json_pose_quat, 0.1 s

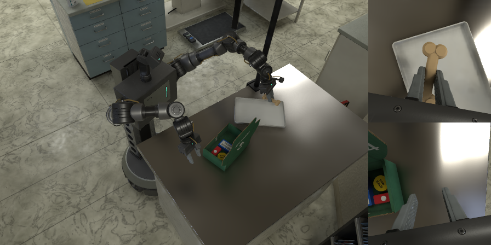R 604 -209 161, 36 1 -93, 1 -100 0, 44. L 660 431 89, 43 3 -90, 7 -100 0, 17. Base. Camera 1059 -792 1423, -40 45 -80, 75 66 -1
{"right": {"position": [0.604, -0.209, 0.161], "rotation": [0.002, -0.983, -0.004, -0.184], "gripper": 0.044}, "left": {"position": [0.660, 0.431, 0.089], "rotation": [0.010, -0.975, -0.033, -0.221], "gripper": 0.017}, "base": [0.000, 0.000, 0.000]}

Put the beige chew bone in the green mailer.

{"right": {"position": [0.603, -0.210, 0.161]}, "left": {"position": [0.659, 0.430, 0.090], "rotation": [0.010, -0.974, -0.032, -0.222], "gripper": 0.015}}
